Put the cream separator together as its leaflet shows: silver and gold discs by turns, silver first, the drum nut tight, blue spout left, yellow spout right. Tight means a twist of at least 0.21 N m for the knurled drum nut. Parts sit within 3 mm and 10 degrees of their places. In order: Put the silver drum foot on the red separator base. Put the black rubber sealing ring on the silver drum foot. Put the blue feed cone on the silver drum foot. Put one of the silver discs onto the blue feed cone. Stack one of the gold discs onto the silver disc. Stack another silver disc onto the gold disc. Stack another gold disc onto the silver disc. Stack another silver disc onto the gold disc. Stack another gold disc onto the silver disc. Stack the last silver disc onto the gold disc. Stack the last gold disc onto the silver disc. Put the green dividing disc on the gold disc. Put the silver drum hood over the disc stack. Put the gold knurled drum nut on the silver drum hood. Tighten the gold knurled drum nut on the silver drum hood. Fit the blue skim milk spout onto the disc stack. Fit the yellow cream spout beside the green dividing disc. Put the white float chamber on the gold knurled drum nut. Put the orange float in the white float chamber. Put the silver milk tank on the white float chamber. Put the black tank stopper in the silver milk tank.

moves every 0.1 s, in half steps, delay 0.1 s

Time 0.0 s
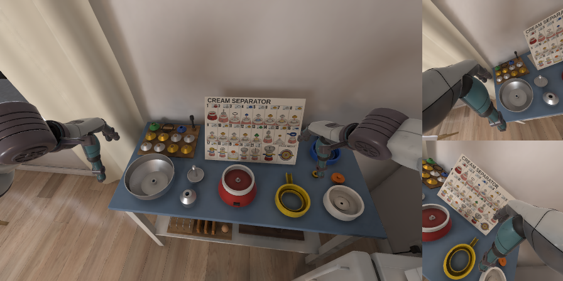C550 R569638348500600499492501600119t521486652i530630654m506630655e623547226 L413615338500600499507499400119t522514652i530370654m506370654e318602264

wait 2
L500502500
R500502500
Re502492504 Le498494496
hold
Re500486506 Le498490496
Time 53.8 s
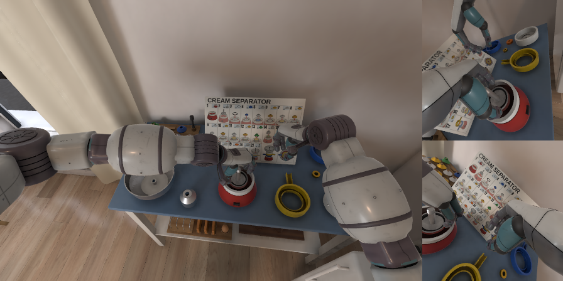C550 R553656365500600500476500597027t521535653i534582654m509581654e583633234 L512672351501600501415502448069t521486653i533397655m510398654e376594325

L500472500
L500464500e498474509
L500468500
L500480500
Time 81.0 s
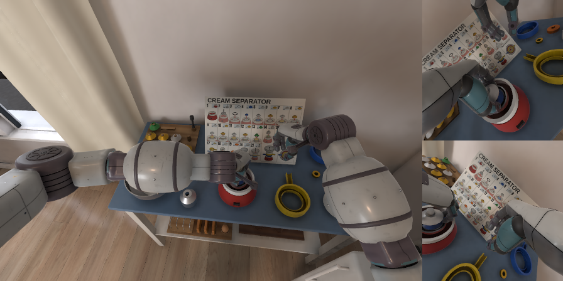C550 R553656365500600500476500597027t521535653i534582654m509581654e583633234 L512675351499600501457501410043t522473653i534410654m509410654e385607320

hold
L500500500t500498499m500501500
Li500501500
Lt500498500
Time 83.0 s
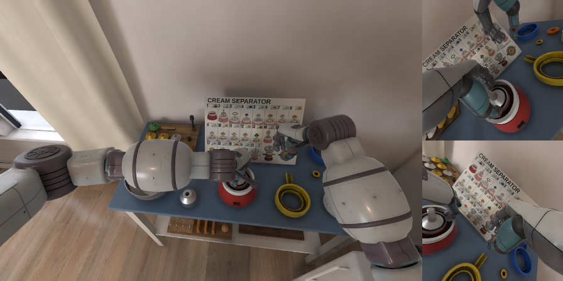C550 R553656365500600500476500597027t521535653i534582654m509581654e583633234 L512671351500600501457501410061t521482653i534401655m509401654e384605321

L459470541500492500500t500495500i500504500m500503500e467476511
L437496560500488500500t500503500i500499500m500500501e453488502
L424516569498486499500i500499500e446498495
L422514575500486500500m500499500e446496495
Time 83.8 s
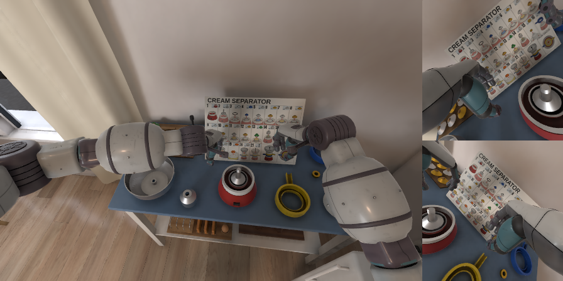C550 R553656365500600500476500597027t521535653i534582654m509581654e583633234 L485670377500600501473501404059t521482653i534402655m509402654e365601320

L421518572501484498500e461498493
L423516573503484500500e467498492
L423518573502486501500e471498493
L425522570500488500500e477500493
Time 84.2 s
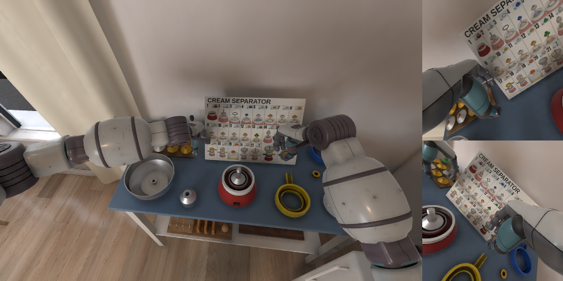C550 R553656365500600500476500597027t521535653i534582654m509581654e583633234 L470673390500600501483501402059t521482653i534402655m509402654e359600319

L437532560501488498500e485506493
L452542546501490498500
L472548526
L488538511502498501500
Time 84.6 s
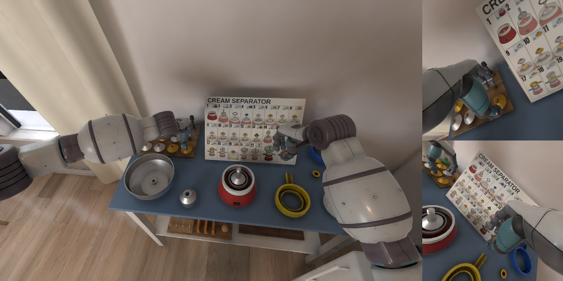C550 R553656365500600500476500597027t521535653i534582654m509581654e583633234 L455681404500600501492501400059t521482653i534402655m509402654e356603317

L499520502
hold
hold
hold
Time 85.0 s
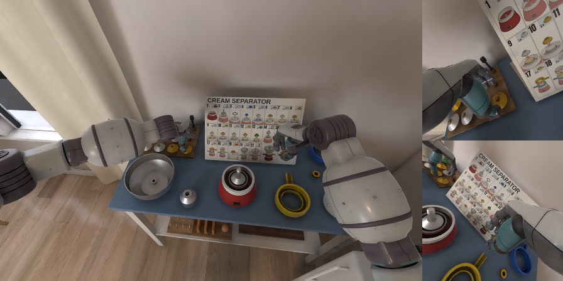C550 R553656365500600500476500597027t521535653i534582654m509581654e583633234 L454685405500600501492501400059t521482653i534402655m509402654e357604317

hold
hold
hold
L498512499
L498524499
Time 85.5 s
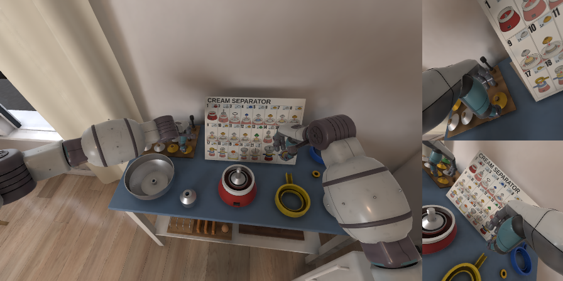C550 R553656365500600500476500597027t521535653i534582654m509581654e583633234 L454686405500600502492502400059t521482653i534402655m509402654e357605316

L497538497
L497540500e507516495
L497536500e507512498
L500526500
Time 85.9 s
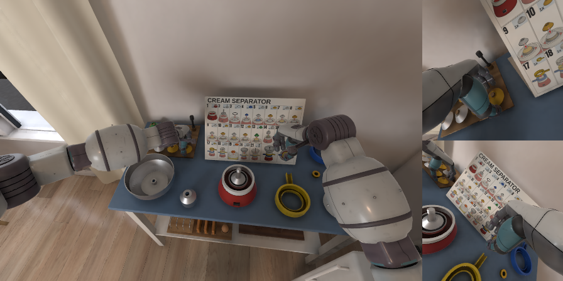C550 R553656365500600500476500597027t521535653i534582654m509581654e583633234 L454694404500600501492501400059t521482653i534402655m509402654e358608315

L501514498
L501506498
hold
hold
hold
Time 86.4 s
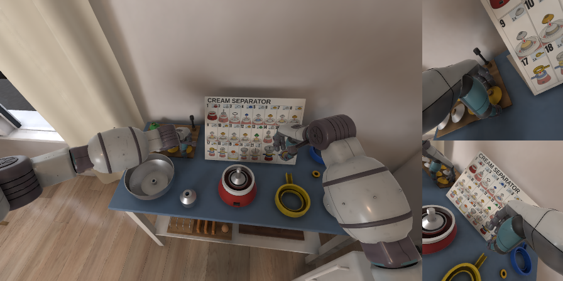C550 R553656365500600500476500597027t521535653i534582654m509581654e583633234 L454696404500600502492502400059t521482653i534402655m509402654e359609315

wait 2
Lt500496500i500503500m500503500
Lt500495500i500505500m500505500
Lt500495500i500505500m500505500
Lt500496500i500505500m500505500
Lt500499500i500501500m500501500
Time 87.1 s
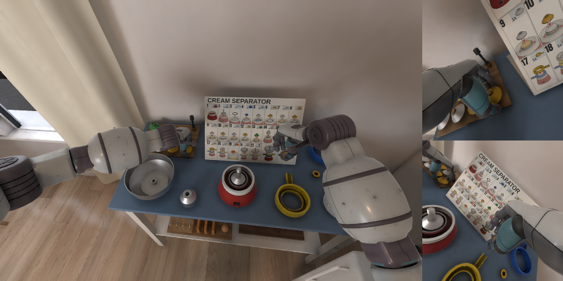C550 R553656365500600500476500597027t521535653i534582654m509581654e583633234 L454696404500600502492502400051t521478653i534406655m509406655e359609315

Lt500497500
L500492500
L500476500t500495499i500502499m500502499
L500450500
L503424497i500502500e481462513
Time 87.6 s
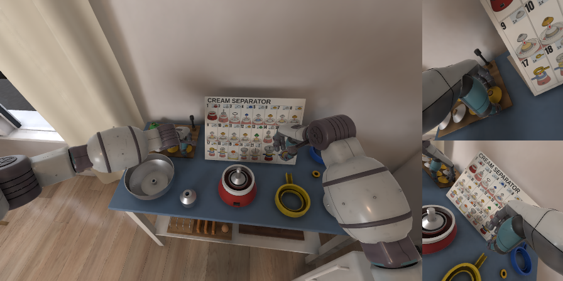C550 R553656365500600500476500597027t521535653i534582654m509581654e583633234 L454692404500600502492502400050t521477653i534407654m509407654e357607315

L516412485e487458515
L537418466e498468514
L559440445e514484512
L571460434e528494511
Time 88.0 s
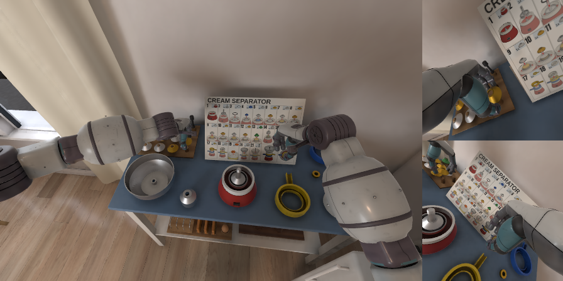C550 R553656365500600500475500597027t521535653i534582654m509581654e583633234 L458677401500600502492502400050t521477653i534407655m509407654e355601318

L579470428e537500509
L578476425e543504508
L578476425e547504509
L576474428499502502500e550502509
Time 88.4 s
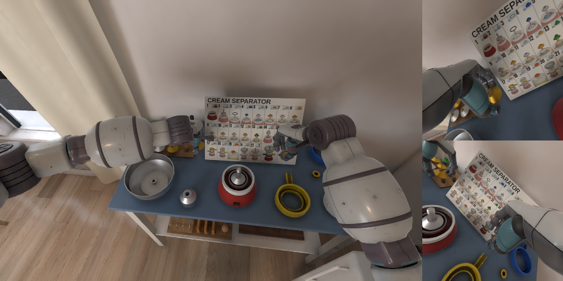C550 R553656365500600500476500597027t521535653i534582654m509581654e583633234 L475669384500600502492502400050t521477653i534407655m509407654e365601320

L579474428e554502508
L579474428e559502506
L577474427e563504504
L577474427e565502504
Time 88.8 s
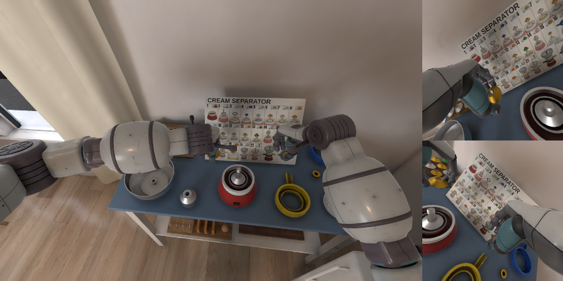C550 R553656365500600500476500597027t521535653i534582654m509581654e583633234 L490664371500600502491502400050t521477653i534407655m509407654e374602322

L576476428e567502502
L570478431500502500500e567502500
L556488445e555504498
L537506466
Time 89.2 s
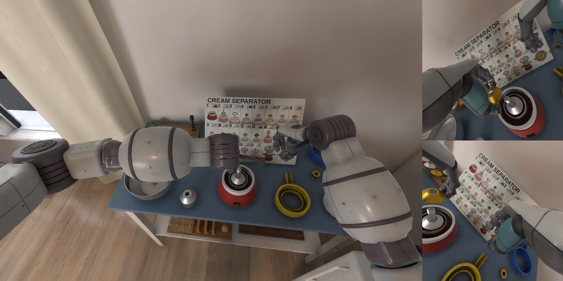C550 R553656365500600500476500597027t521535653i534582654m509581654e583633234 L508658354500600502490502400050t521477653i534407655m509407654e390602322

L520516483
hold
hold
L498500499
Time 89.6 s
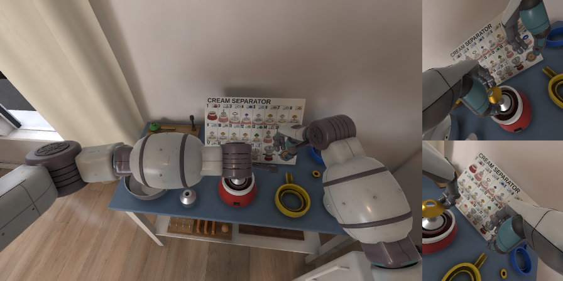C550 R553656365500600500475500597027t521535653i534582654m509581654e583633234 L512660351500600502490502400050t521477653i534407655m509407654e393604321

hold
hold
hold
hold
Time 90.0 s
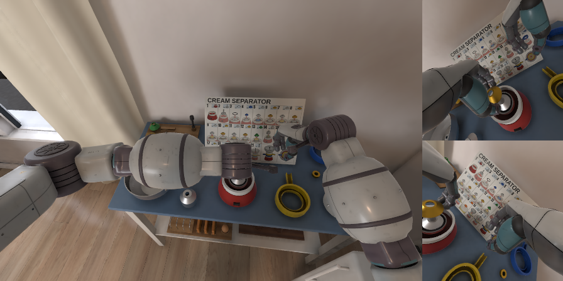C550 R553656365500600500476500597027t521535653i534582654m509581654e583633234 L512660351500600502490502401050t521477653i534407655m509407654e393604321

hold
L498504499500500497500t501497500
L498514499
L500526500
L500536500
L500542500e501514493
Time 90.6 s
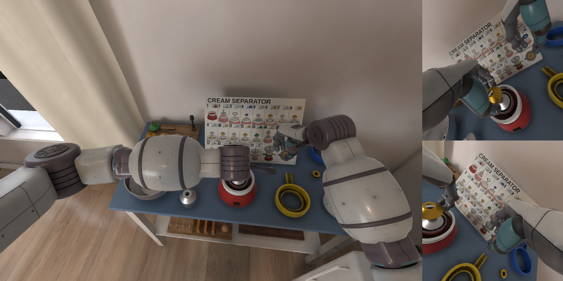C550 R553656365500600500476500597027t521535653i534582654m509581654e583633234 L512664351501600502490502400050t522477653i534407655m509407654e392607320

L499542502
L499540502
L498538499t500497500m500502500
L500530500t499498500i500502500m500502500
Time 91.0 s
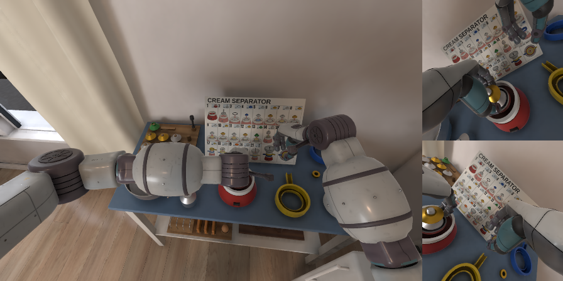C550 R553656365500600500476500597027t521535653i534582654m509581654e583633234 L512673351501600501490501400046t522475653i534408655m509408654e392611318

L502516501
Lt500498500i500502500
Li500502500m500501500
Lt500497500m500502500
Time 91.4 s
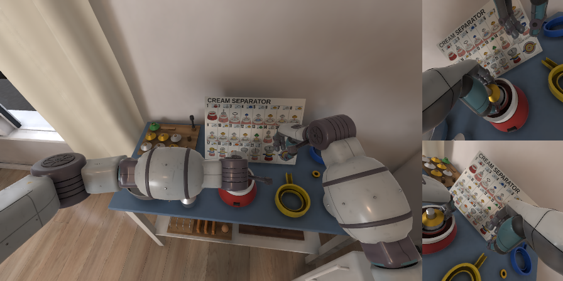C550 R553656365500600500476500597027t521535653i534582654m509581654e583633234 L512675351501600502490502400043t521474653i534410655m509410654e393612318

hold
Lt500501500i500498500m500498501
Lt500507500i500493500m500492501
Lt500511500i500489500m500489500
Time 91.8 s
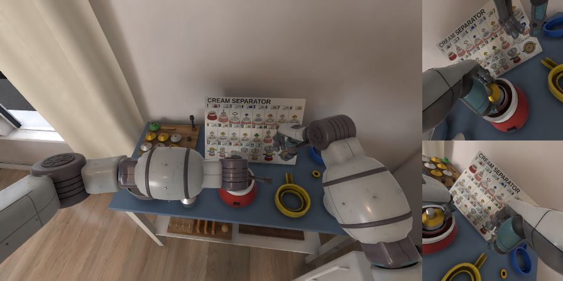C550 R553656365500600500476500597027t521535653i534582654m509581654e583633234 L512675351501600501490502400042t521473653i534411655m509411654e393612318

Lt500511500m500491500
Lt500506500m500494500
hold
hold
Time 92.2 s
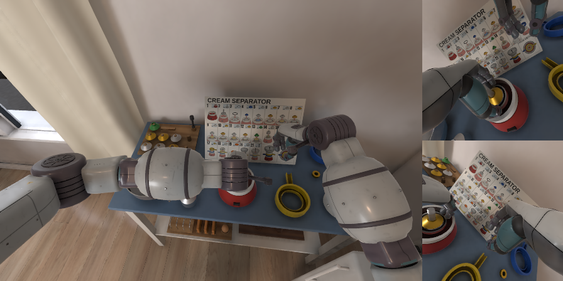C550 R553656365500600500476500597027t521535653i534582654m509581654e583633234 L512676351501600502490502400064t521484653i534400655m509399654e393612318

Lm500501500
Lm500501500
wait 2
L500484500t500499500
L496470502t500494500i500503500m500502500e496482510
L478466507500506500500t500498500i500501500m500501500e471474515
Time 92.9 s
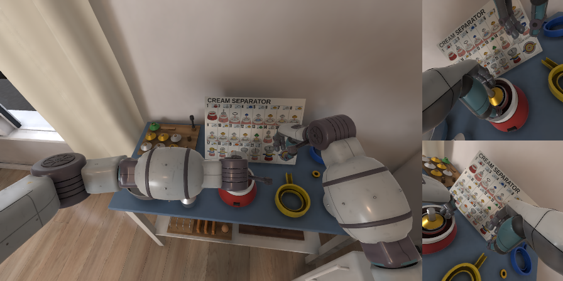C550 R553656365500600500476500597027t521535653i534582654m509581654e583633234 L512673351501600502490502401064t521484653i534400655m509400654e392610318

L453476515500512500500t500497500i500502500m500502500e443476514
L428492528500520500500t500501500e413480509
L413508539499526502500e395478504
L410516549499528502500e392476499
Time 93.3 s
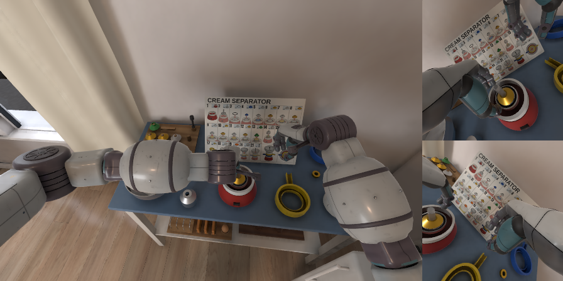C550 R553656365500600500475500597027t521535653i534582654m509581654e583633234 L503669354501600502482502402059t521481653i534402655m509402654e381606320

L413516560498526499500e400474496
L419514565498524499500e412474495
L423516571500522500500e424474492
L424516572500520500500e434474493
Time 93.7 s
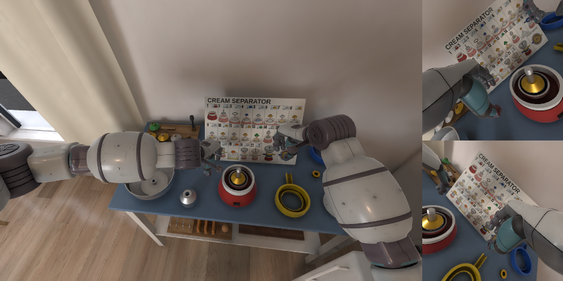C550 R553656365500600500475500597027t521535653i534582654m509581654e583633234 L482673367501600502461502408060t521482653i534402655m509402654e357599319

L426512576498520499500e441470494
L429516576498520499500e451472495
L430512580501520498500e460470497
L432512581500522500500e470468501
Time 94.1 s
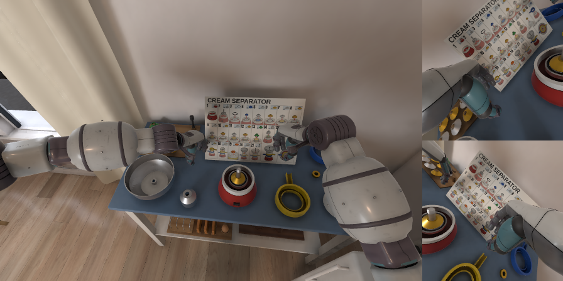C550 R553656365500600500476500597027t521535653i534582654m509581654e583633234 L467676383501600501447502415060t521482653i534403655m509402654e347593318

L435514581498524499500e482466505
L438512584498524499500
L441510586500524500500
L449508586501524498500
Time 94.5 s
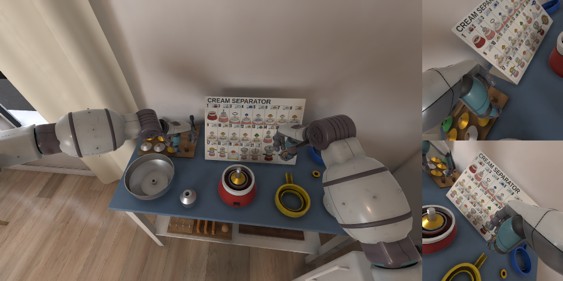C550 R553656365500600500476500597027t521535653i534582654m509581654e583633234 L453679400501600501433501426060t521482653i534403655m509402654e346586320

L453508584501524498500
L456510581500522500500
L460514579502520501500
L470520556502514501500
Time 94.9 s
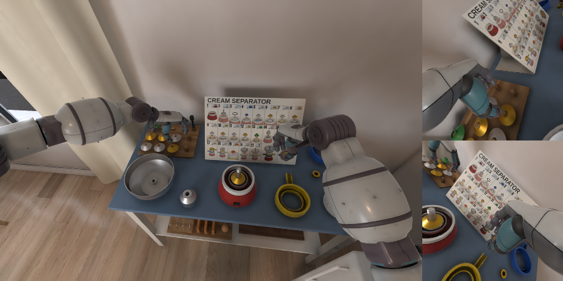C550 R553656365500600500476500597027t521535653i534582654m509581654e583633234 L442681418502600500421501439060t521482653i534403655m509402654e353591321

L484526531502508501500
L494520513502504501500
hold
hold
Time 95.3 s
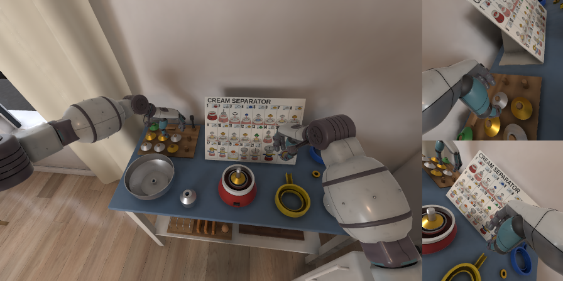C550 R553656365500600500476500597027t521535653i534582654m509581654e583633234 L439685424502600500418501443060t521482653i534403655m509402654e359596321

hold
hold
hold
hold
L498512499
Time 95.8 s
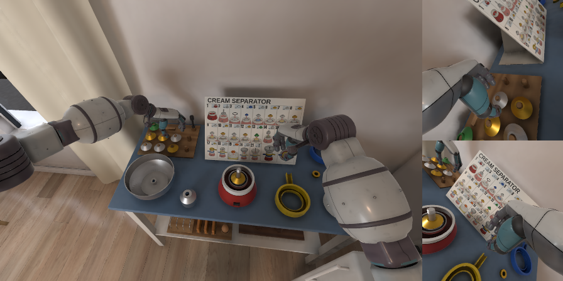C550 R553656365500600500476500597027t521535653i534582654m509581654e583633234 L439685424501600501418501443060t521482653i534403655m509402654e358595321

L498524499
L500536497e514516496
L501538498e517516496
L498538499e517518496
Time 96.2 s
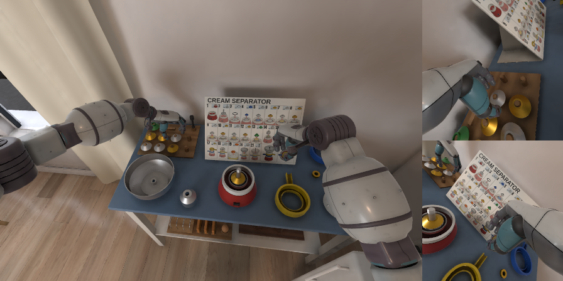C550 R553656365500600500476500597027t521535653i534582654m509581654e583633234 L439691424501600501418501443060t521482653i534403655m509402654e361599320

L500532497
L500514500
hold
hold
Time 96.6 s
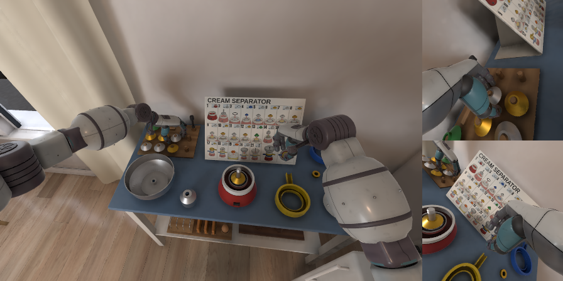C550 R553656365500600500476500597027t521535653i534582654m509581654e583633234 L439696424501600501418502443060t521482653i534403655m509402654e363601320

L500502500
hold
hold
hold
Lt500497500i500504500m500503500
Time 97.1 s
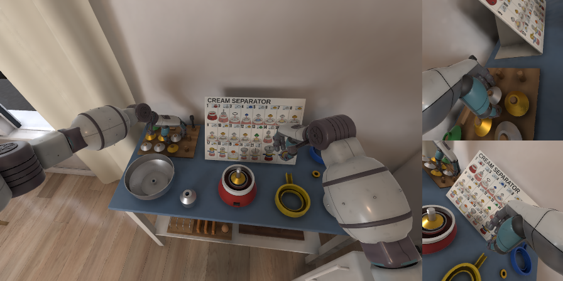C550 R553656365500600500476500597027t521535653i534582654m509581654e583633234 L439696424501600501418501443060t521482653i534403655m509402654e363601320

Lt500495500i500505500m500505500
Li500505500m500505500
Lt500496500i500505500m500505500
Lt500501500m501500500
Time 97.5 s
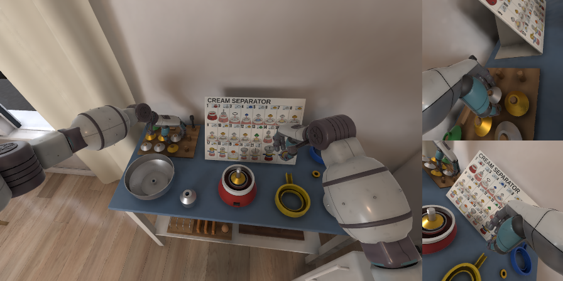C550 R553656365500600500476500597027t521535653i534582654m509581654e583633234 L439696424501600501418502443051t521478653i534408655m509407655e363601320

Lt500497500i500501500m500501500
L500492500
L500478500t500495499i499501499m500503499
L500458500i499502499
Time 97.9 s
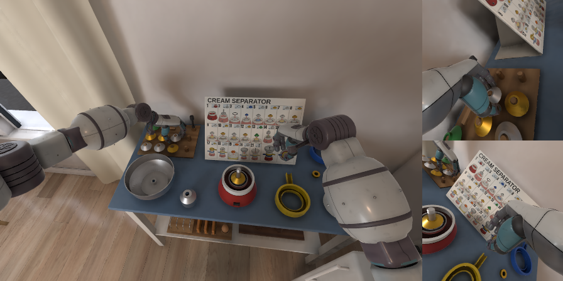C550 R553656365500600500475500597027t521535653i534582654m509581654e583633234 L439694424501600501418501443050t521478653i534408655m509407655e362600320

L501444496
L509442481i500502500
L520452462500496500500e454456505
L533464441500494500500e451452502
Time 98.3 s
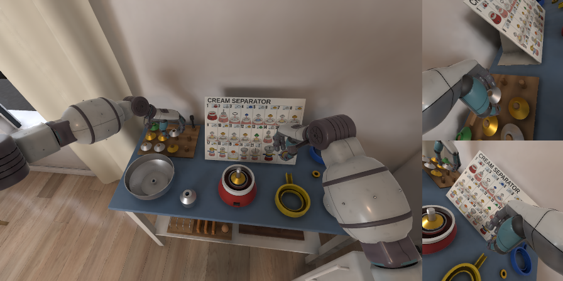C550 R553656365500600500475500597027t521535653i534582654m509581654e583633234 L440684421501600501418502443049t521478653i534409654m509407654e356595321

L541472422498492499500e455452500
L548478412498490499500
L551480411498490499500
L556480414498490499500
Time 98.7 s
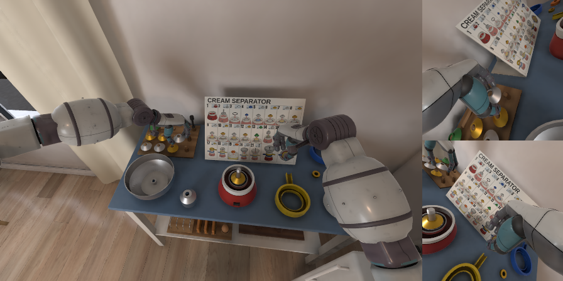C550 R553656365500600500475500597027t521535653i534582654m509581654e583633234 L451677402501600502423502437049t521478653i534409654m509407654e345583320

L558480418498490499500
L561476421498492499500
L564478420497492500500e510504504
L567476423499492502500e519506506
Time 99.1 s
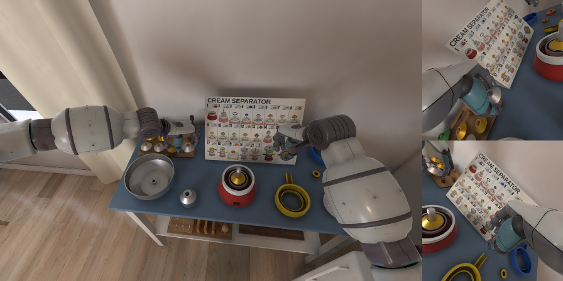C550 R553656365500600500475500597027t521535653i534582654m509581654e583633234 L464673385501600501427502431049t521478653i534409654m509407654e345583320

L569476427500492500500e526510507
L570476429500492500500
L570476429499492502500
L572476430499492502500
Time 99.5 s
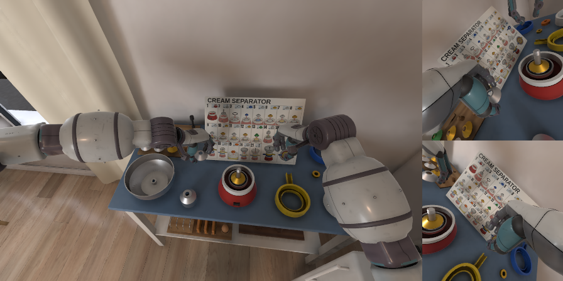C550 R553656365500600500476500597027t521535653i534582654m509581654e583633234 L479667369501600501432502427049t521478653i534409654m509407654e352586322

L576474434500492500500e553510512
L579474439500492500500e565506514
L584472443500490500500e573506513
L585474452500490500500e579506513
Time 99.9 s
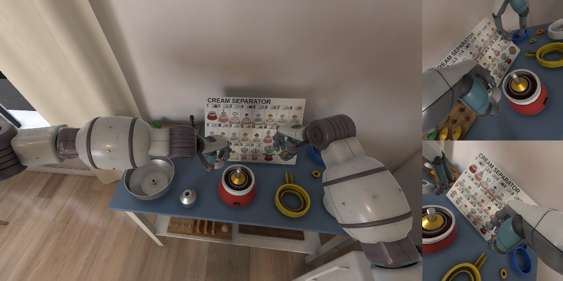C550 R553656365500600500476500597027t521535653i534582654m509581654e583633234 L496661357501600501437502422049t521478653i534409654m509407654e365588325

L585474463500490500500e583504511
L569486475500492500500e571506506
L544504486
L521514494500498500500
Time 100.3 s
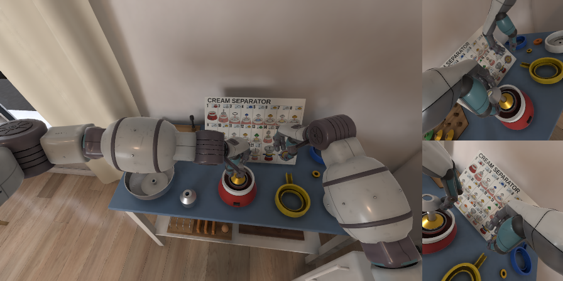C550 R554656365500600500476500597027t521535653i534582654m509581654e583633234 L511659351501600501442501419049t521478653i534409654m509407654e379590326

hold
L500500500
Lt501496500m499503500
L500502500
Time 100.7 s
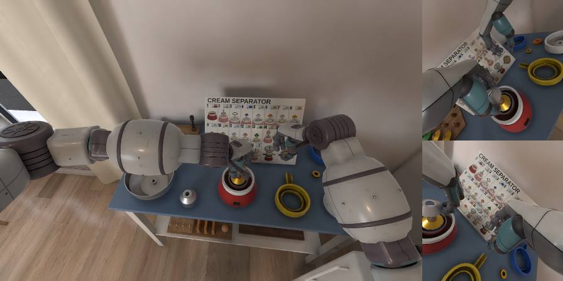C550 R553656365500600500475500597027t521535653i534582654m509581654e583633234 L512660351501600501442502418049t521478653i534409654m509407654e380591326

hold
hold
hold
L500500500503500500500
hold
